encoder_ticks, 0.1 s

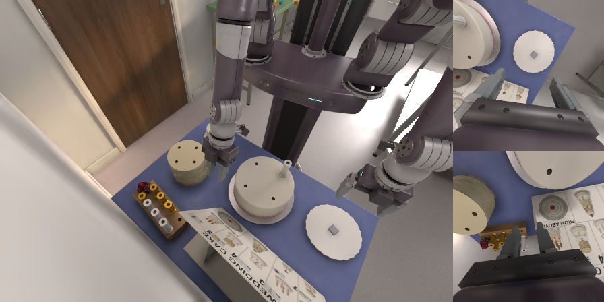R joints -12 39 13 109 -40 5 64, 484 -113 204, 28 0 -96, 20 98 6, 34. L joints 15 22 25 108 0 25 -15, 400 278 246, 1 0 -100, 0 100 0, 94. Torso joints 765. Base. Camera 760 67 765, -53 -28 -80, -47 88 0
1915,2488,2196,3286,1588,2102,2772,34,2216,2299,2327,3272,2048,2336,1880,94,765,0,0,2048

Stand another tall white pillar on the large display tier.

1958,2550,2131,3261,1562,2096,2664,34,2215,2300,2327,3271,2047,2337,1882,94,765,0,0,2048
